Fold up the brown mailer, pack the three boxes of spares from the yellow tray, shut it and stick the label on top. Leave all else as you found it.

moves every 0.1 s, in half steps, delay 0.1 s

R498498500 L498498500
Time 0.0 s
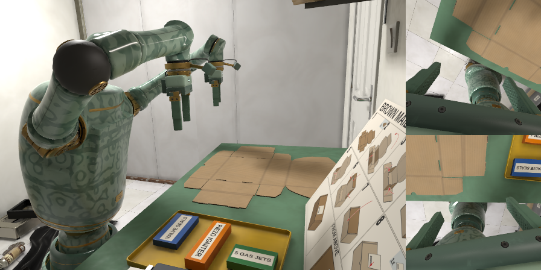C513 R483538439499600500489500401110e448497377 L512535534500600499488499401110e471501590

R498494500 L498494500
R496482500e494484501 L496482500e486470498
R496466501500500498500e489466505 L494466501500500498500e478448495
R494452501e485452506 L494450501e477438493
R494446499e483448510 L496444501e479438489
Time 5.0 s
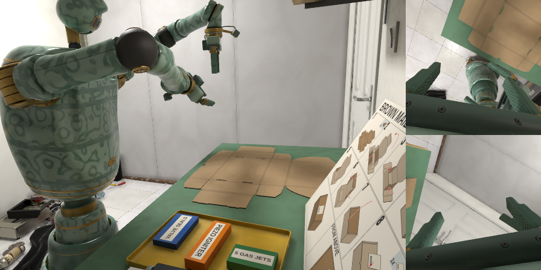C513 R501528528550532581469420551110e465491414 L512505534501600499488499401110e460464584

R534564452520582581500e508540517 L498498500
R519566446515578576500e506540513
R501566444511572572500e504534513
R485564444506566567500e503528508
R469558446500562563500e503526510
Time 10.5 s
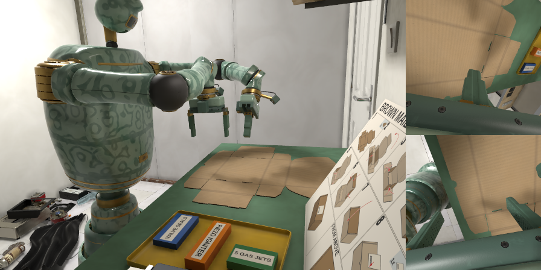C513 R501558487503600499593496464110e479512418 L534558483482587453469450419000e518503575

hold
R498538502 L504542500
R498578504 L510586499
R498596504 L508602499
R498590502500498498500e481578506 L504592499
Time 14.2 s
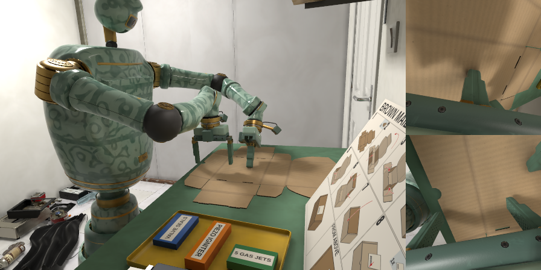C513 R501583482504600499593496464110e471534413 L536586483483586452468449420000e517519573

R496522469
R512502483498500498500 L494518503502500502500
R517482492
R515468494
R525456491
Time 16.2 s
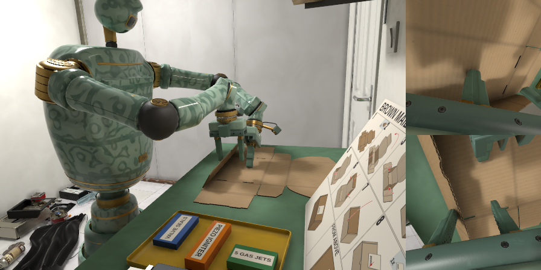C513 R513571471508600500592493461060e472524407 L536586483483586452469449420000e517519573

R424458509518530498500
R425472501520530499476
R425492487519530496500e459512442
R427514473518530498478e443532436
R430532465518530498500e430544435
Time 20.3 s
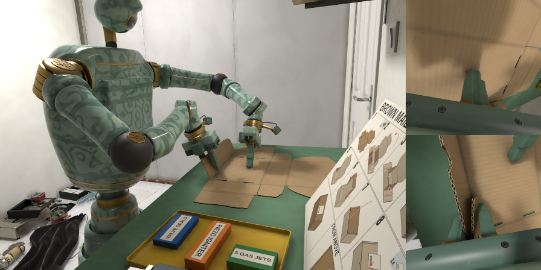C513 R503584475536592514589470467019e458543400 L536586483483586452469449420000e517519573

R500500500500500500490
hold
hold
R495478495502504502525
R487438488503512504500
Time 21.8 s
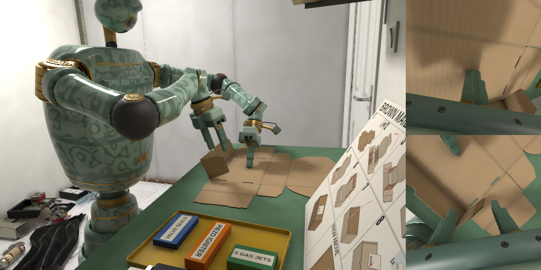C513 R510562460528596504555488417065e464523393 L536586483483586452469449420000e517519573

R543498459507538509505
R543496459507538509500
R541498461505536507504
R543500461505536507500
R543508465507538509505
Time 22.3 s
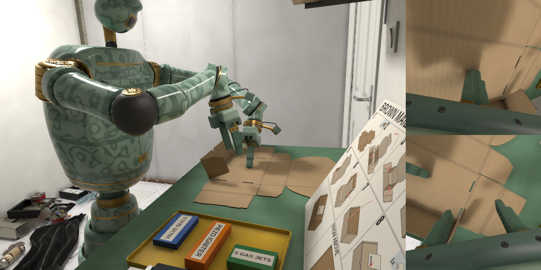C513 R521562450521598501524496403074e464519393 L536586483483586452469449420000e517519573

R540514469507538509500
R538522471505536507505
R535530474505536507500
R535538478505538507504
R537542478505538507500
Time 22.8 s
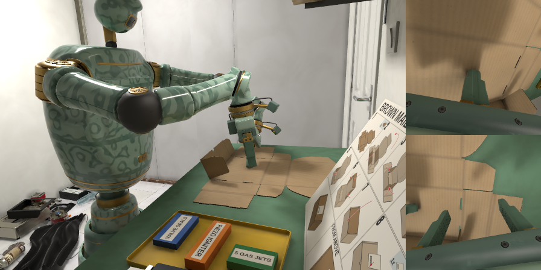C513 R531569443513599501489502401088e467520397 L536586483483586452469449420000e517519573

R534550482505534507504
R532562484505532507500
R524564489504524502500
R512558498502510500500
R506544503
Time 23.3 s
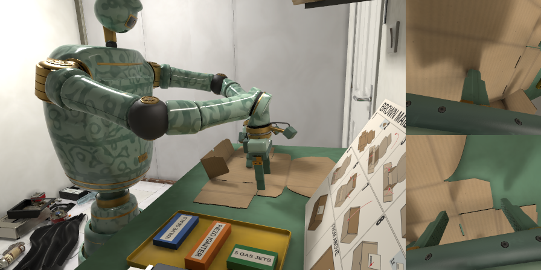C513 R538584439508600502465505406092e469527404 L536586483483586452469449420000e517519573

R501530504
R500518502
R500508500500500500500
hold
hold
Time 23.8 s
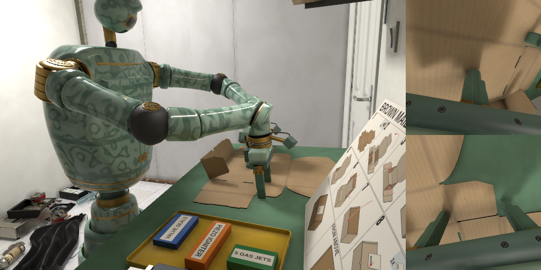C513 R538588440508600502465504406092e469529405 L536586483483586452469449420000e517519573

R503506508
R506506517
R506506519
R506504515
R504502513
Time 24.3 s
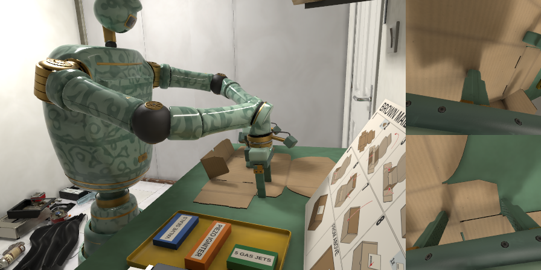C513 R538588442508600501465503406093e470528407 L536586483483586452469449420000e517519573

R503498510
R503490510
R503482510
R504476513
R504472515
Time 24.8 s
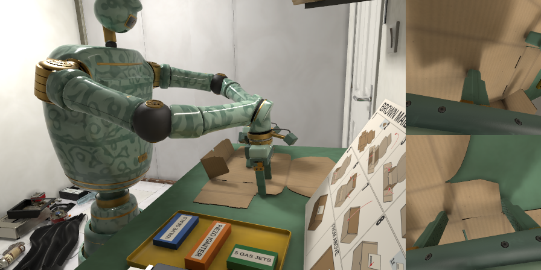C513 R539585442508600501465503406094e471527407 L536586483483586452469449420000e517519573

R506468517
R506472517
R500496500
R492522483
R492540481
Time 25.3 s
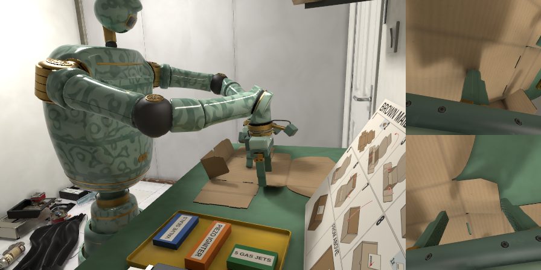C513 R538582442508600502465504406092e471526405 L536586483483586452469449420000e517519573

R497540492
R503522508
R506502517
R506482515
R506466515
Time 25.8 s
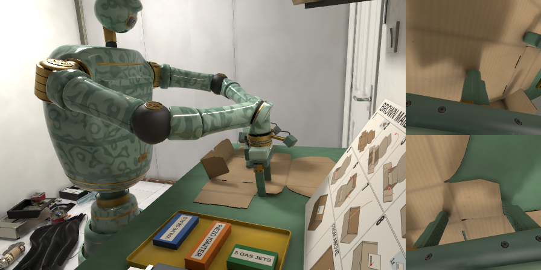C513 R538586442508600502465504406094e470528407 L536586483483586452469449420000e517519573

R511454526
R515448538
R520454551502500498500 L494518499
R523466559502500498495
R521476557
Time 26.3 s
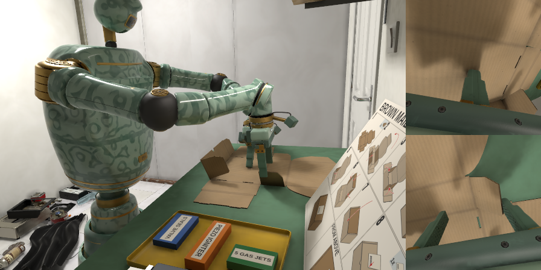C513 R542574452508600502465504406089e475521413 L536586483483586452469449420000e517519573

R520486551502500500486
R518500547
R517512542500500500488
R514524536
R512536530500500498488
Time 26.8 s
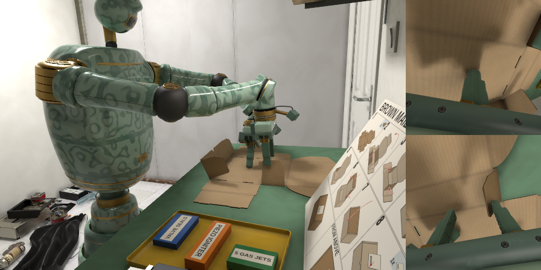C513 R546575464508600502465504406063e479520427 L536586483483586452469449420000e517519573

R510546519
R507550511500500498491
R503540504
R502520502500500500500
R496472483
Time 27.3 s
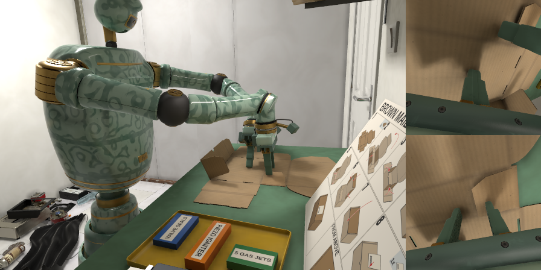C513 R548585467508600502465505406042e479524432 L536586483483586452469449420000e517519573

R488426466
R480410447
R472416438502500500508
R454438430502500502500
R439460424501500504508
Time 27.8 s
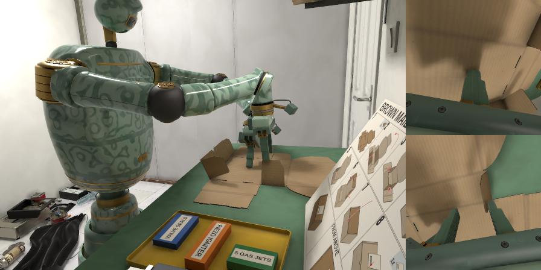C513 R541566454509600502465506407050e476518412 L536586483483586452469449420000e517519573

R429478421501500506500
R423488420501500506509
R421506426501500506500
R418524433503500508508
R420546450
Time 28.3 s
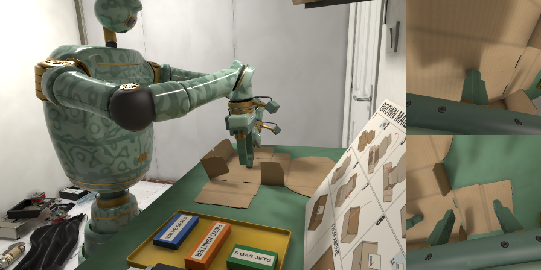C513 R521565434506600504465506407076e461518388 L536586483483586452469449420000e517519573

R424564462501500506504
R439576474501500506500
R458578485
R479566493
R494550501500498502500
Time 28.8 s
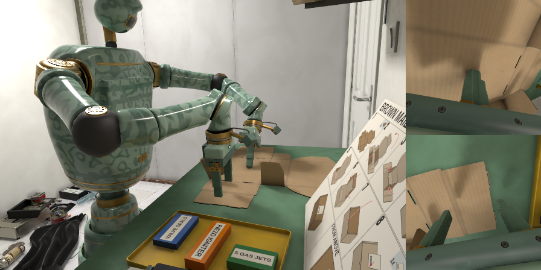C513 R507583428502600505465506407080e448528381 L536586483483586452469449420000e517519573

R502534502
R502524502
hold
R500506500
hold
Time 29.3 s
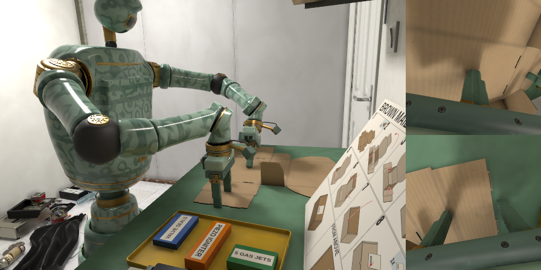C513 R507588429502600504465504406080e449531382 L536586483483586452469449420000e517519573

hold
R503506508
R506506515
R508504517
R508504517
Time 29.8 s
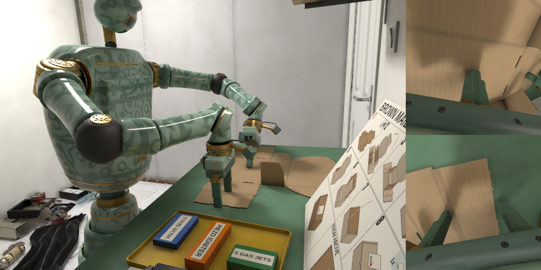C513 R508588430501600503465503406080e450531383 L536586483483586452469449420000e517519573

R507502511
R505498511
R506488513
R506478513
R506470515
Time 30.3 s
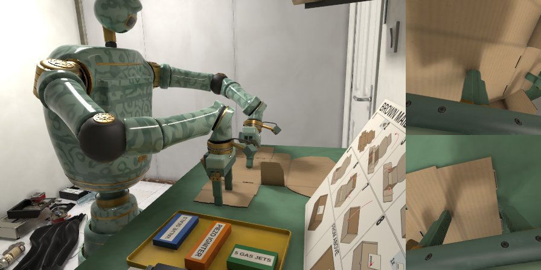C513 R508586431501600503465503406082e451530383 L536586483483586453469450419000e517519573

R508468519
R509466523504500499507e509492505
R509466525
R510470530
R512472534
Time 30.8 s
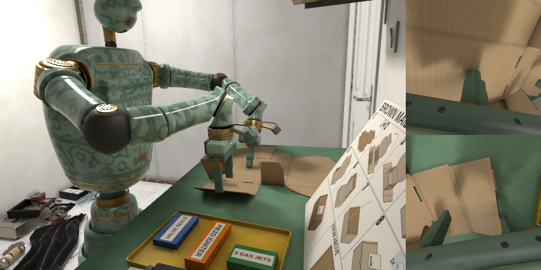C513 R509577433501600503465503406082e454525384 L536586483483586453469450419000e517519573

R513474538
R517476542506498497490
R522468553507500493500
R530460566510500487465 L494514499
R536468581510500483500 L494500499
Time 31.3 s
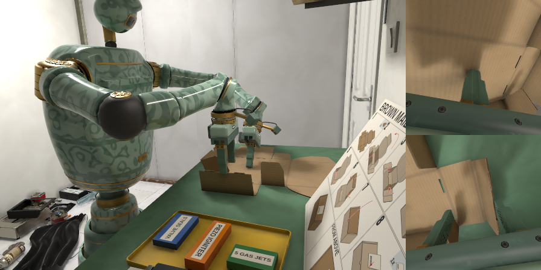C513 R514568445505600505465506407043e461520390 L536586483483586452469449420000e517519573

R541484594510502481479 L500480504504500500510
R542504598509502479500e533528559 L518450518506500499508
R542518598509502479487e528540562 L543430540508500497512
R542530596509502479500 L563442558517500492500
R541540590508502481492 L574464570526498487521
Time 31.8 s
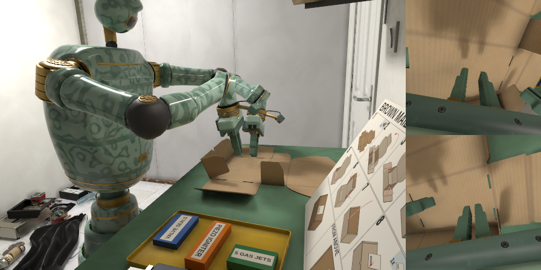C513 R525570470522597512465519408008e470526405 L543574491485590459468456416022e517511575

R533554575506502483500 L579476574530498484500e502456496
R523566555506502487500 L581480577531498482528
R512564530503500490500 L577492574533498482500
R503556510 L570510569532498484523
R500542500 L550540549526498487500
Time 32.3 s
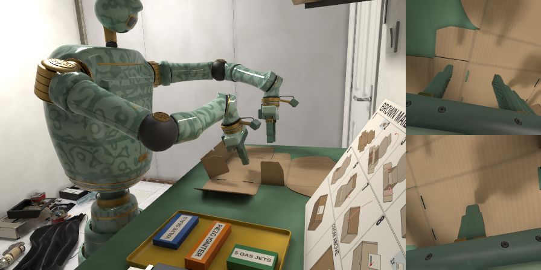C513 R531585482530594515467526409000e470537415 L564571510500599485465485407092e518503573

R500528500 L529566526517500490500
R500518500 L511568507509500493500
L504556500504500497500
L500540498
L500526498
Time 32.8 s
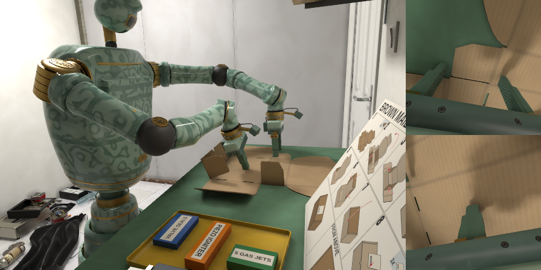C513 R531587482531594516467526409000e470538416 L567585513504600493465495406092e519510568

L500514498
hold
hold
L499508490
L496506483
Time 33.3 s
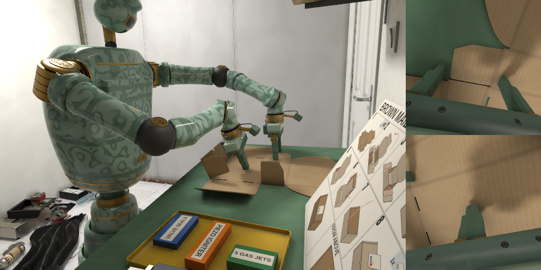C513 R531587482532594516467526409000e470539416 L567586513505600495466497406093e519510567

L496506481
L496504483
L498502488
L499500490
L499492490
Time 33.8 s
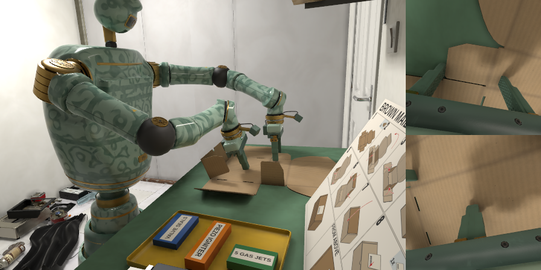C513 R531587482532594516467526409000e470539416 L567586511505600495466497406093e519510566

L499482490
L498474488
L498472488e502478498
L496470483
L496472485
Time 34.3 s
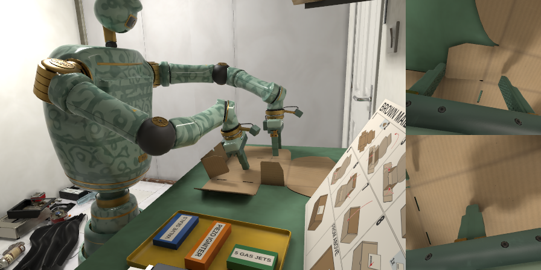C513 R531587482532594515467526409000e470538416 L566580510505600494466496406093e519506566

L502496502
L508526519
L510540519
L505538509
L497524492
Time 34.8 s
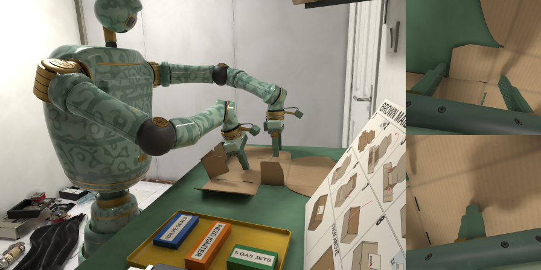C513 R531587482532594516467526409000e470539415 L567585512505600493465495406092e519509567

L494504485
L496482485
L496466485
L493456477
L488450464
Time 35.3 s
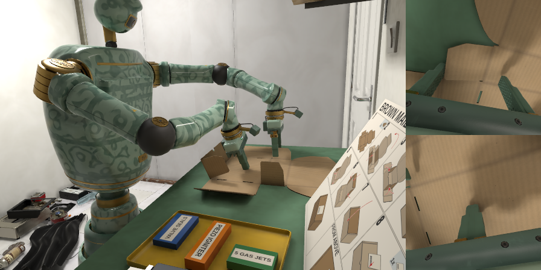C513 R531587482532594516467526409000e470538416 L566579509505600494465496406093e519506566

L484456450
L479464441498502502495
L479478441
L480488447498500500487
L484500454
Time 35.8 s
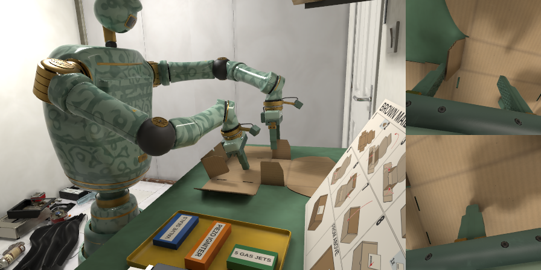C513 R531587482532594516467526409000e470539416 L561571495505600493465495406076e520502558

L487512460500500500487
L488526464
L490538470500500500488
L493546479e499520478
L496550487498500500491e498522484
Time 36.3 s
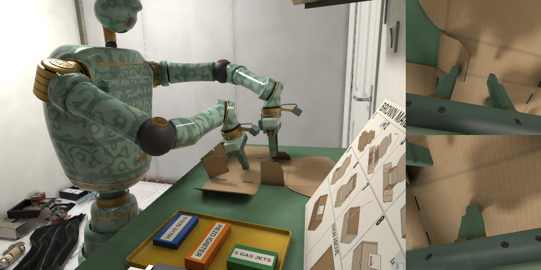C513 R531587482532594516467526409000e470539416 L558578486505600494465496406051e520506550

L497540492
L500520500
L508472517
L516428536
L520408553500502500500
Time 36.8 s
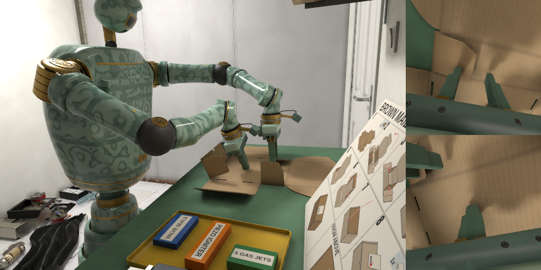C513 R531587482532594516467526409000e470538416 L559576489505600493465495406042e520504553

L518416563500506500495
L505436573498516500500
L488458581496528498495
L479474584495534495500
L474482579495536495495
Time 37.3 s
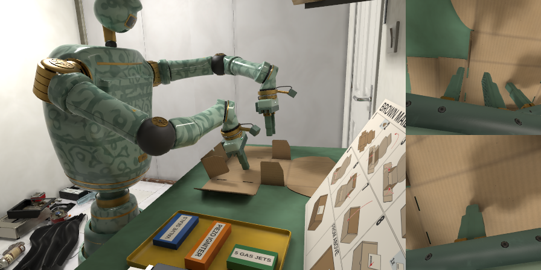C513 R531587482532594516467526409000e470538416 L558561508507599489449494414032e517497575

L469488573496538498500
L462490566496538498495
L451494556496538498500
L440496547495538495495
L433500538495536495500
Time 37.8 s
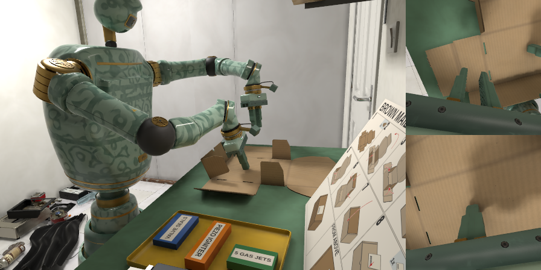C513 R531587482532594516467526409000e470538416 L546559524506598483422494437017e508499597

L427502533494536497495e459502557
L423504533496538498500
L423504533496538498497
L428508529494538497500
L433516522495538495500
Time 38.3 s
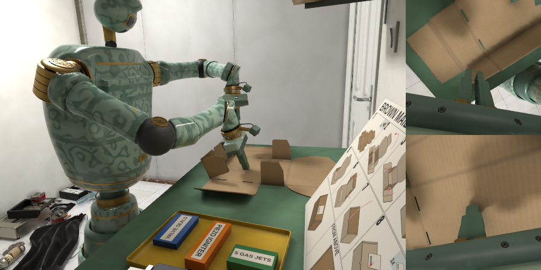C513 R531587482532594516467526409000e469538416 L526560533504597477406496467008e496501612

L438534510495538495500
L447554501494536497492
L466574496496528498500
L483584492498520498500
L497574494498510500500
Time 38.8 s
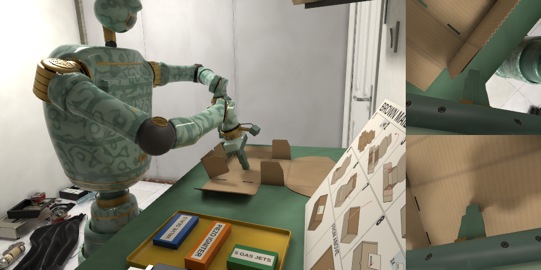C513 R531587482532594516467526409000e470538416 L515576533501596473400499494000e492508615

L504556497
L506530499
hold
hold
hold
hold
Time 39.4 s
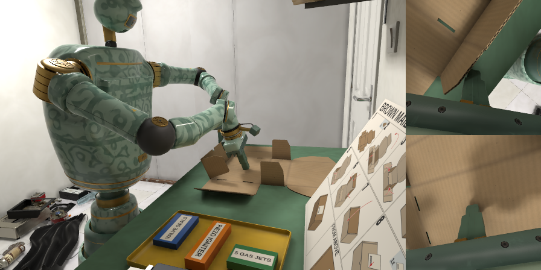C513 R531587482532594516467526409000e469538416 L515583533500596472400499495000e493511614

hold
L502500500
L504500500
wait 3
L512500500499510494510
L524500499500520488519
L531500498500524486500
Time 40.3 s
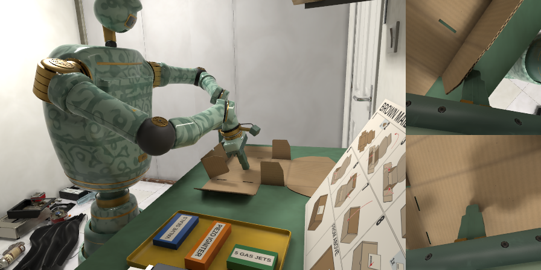C513 R531587482532594516467526409000e469538416 L517583533502596472400502500018e494511613

L532500498498524486500
L532500498498524486500
L531498498498522486511
L523498493498520488500
L514496488498520488511
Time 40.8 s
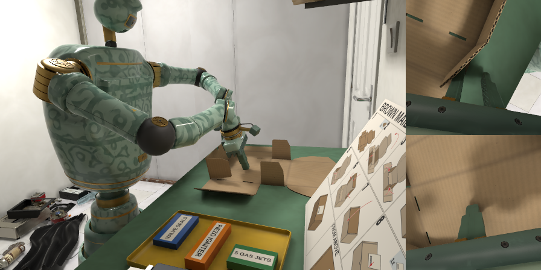C513 R531587482532594516467526409000e469538416 L525583532508595470404515522029e494511613

L510496485500518486500
L508496483500516486507
L505496472498510488500e514498488
L501496460495504489510
L496498453497500494500
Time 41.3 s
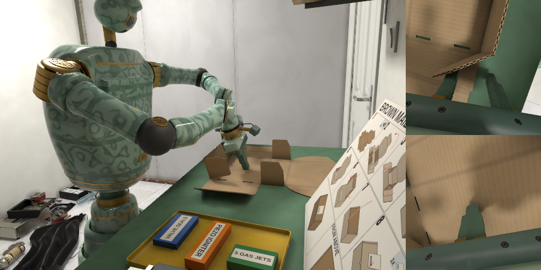C513 R531587482532594516467526409000e470539416 L527582527515593467410526534057e497511610

L490498452498500498500
L486500454
L481502455500500500493
L479502461
L480502467498500500479
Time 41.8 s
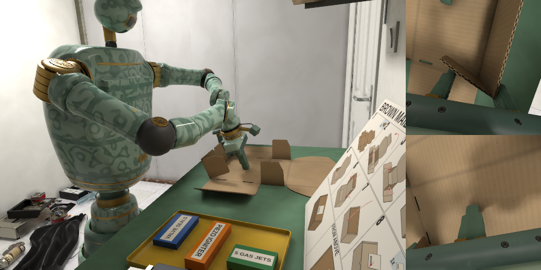C513 R531587482532594516467526409000e470538416 L523582514517593466410529534050e504514601

L481504473
L482504480500502500484
L484502486
L487502492
hold
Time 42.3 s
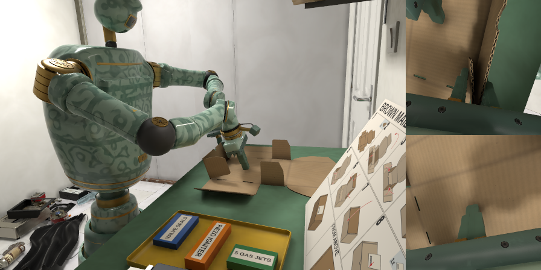C513 R531587482532594516467526409000e470539416 L518582509517592466411529534019e507515598

L498502500
hold
L500502500500500502492
hold
hold
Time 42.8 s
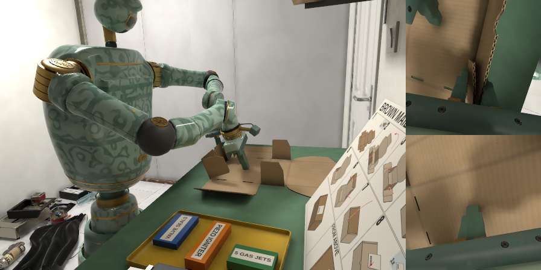C513 R531587482532594516467526409000e470538416 L518582508517592466411529534013e507515598

L500502502500500500500
L501478508502500502524
L501438520505500505500
L511410528509500507527
L525408525517498512500
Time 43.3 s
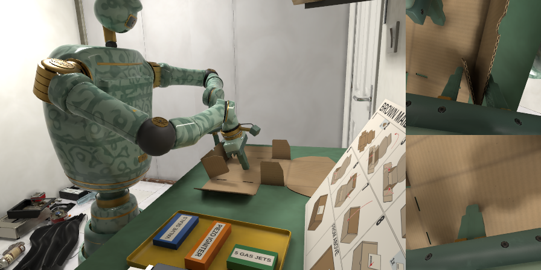C513 R531587482532594516467526409000e470539416 L518574511516593468410527534050e506509600

L549428510522498515512e522438470
L579458494522498517500
L599482482522500517512
L605490479520500515500
L603492479519498512512
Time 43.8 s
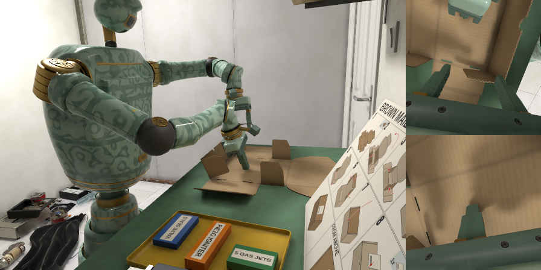C513 R531587482532594516467526409000e470538416 L535561511502599485407508536078e514499585

L605492479519498512500
L603498479519498512511
L599508480519498510500
L583530484515498508500
L552562488
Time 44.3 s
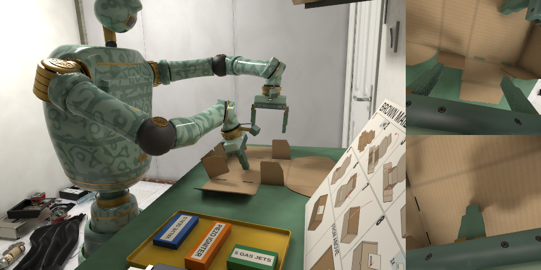C513 R531587482532594516467526409000e470538416 L562560506490599501407490535101e520501556

L527580495504500499500
L514572500
L508548499
L504522499
hold
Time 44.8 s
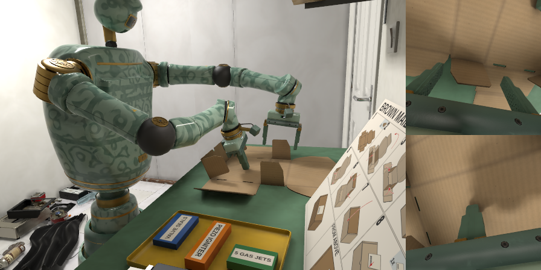C513 R531587482532594516467526409000e470538416 L567576504489599504407488534101e520510549

hold
hold
L481484510
L460466517498500498503e504462567
L453456520500500502500
